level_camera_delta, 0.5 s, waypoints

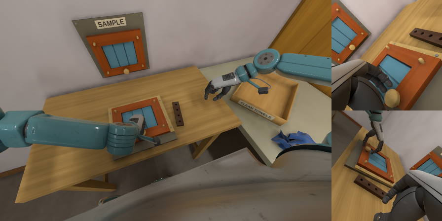R 208 416 359, -14 99 1, -99 -14 9, 13, tips 15 27 125, 15 67 126, 6 43 74. L -105 481 220, 1 100 0, 11 0 -99, 43, tips 16 -18 124, 24 -75 125, 6 -75 125. Base. Camera 1403, 0 82 57, 100 0 0

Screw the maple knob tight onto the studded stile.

R500501500500500500501t500500500i499501500m500500499 L500499499500382501501t500500500i499500500m500500500
